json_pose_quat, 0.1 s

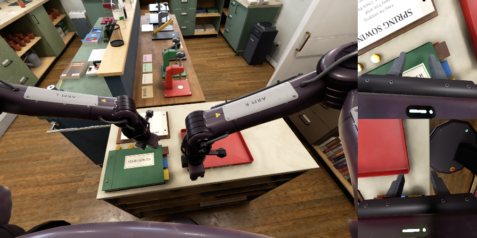R 349 -31 82, 0 0 -100, -98 -21 0, 54. L 458 157 74, 24 -8 -97, -33 -95 0, 47. Base. Head 4 50. Camera 133 7 665, 63 5 -77, 7 -100 0
{"right": {"position": [0.349, -0.031, 0.082], "rotation": [0.001, 0.776, -0.630, 0.000], "gripper": 0.054}, "left": {"position": [0.458, 0.157, 0.074], "rotation": [0.019, 0.978, -0.164, 0.127], "gripper": 0.047}, "base": [0.000, 0.000, 0.000], "head": [0.074, 0.879]}

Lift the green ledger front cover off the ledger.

{"left": {"position": [0.457, 0.132, 0.072], "rotation": [0.056, 0.919, -0.366, 0.136]}}
